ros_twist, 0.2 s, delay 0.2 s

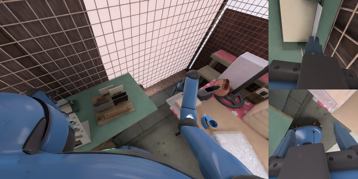R 617 -234 226, 0 0 -100, 0 -100 0, 94. L 336 786 146, 18 18 -97, 68 68 26, 1. Base. Camera 102 18 903, 57 14 -81, 24 -97 0

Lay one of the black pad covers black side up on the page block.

right_twist: {linear: {x: 0.000, y: 0.000, z: 0.000}, angular: {x: 0.00, y: 0.00, z: 0.00}}
right_gripper: {position: 0.094}
left_twist: {linear: {x: 0.002, y: 0.001, z: -0.020}, angular: {x: -0.01, y: 0.00, z: 0.00}}
left_gripper: {position: 0.041}
cmd_vel: {linear: {x: 0.000, y: 0.000}, angular: {z: 0.00}}
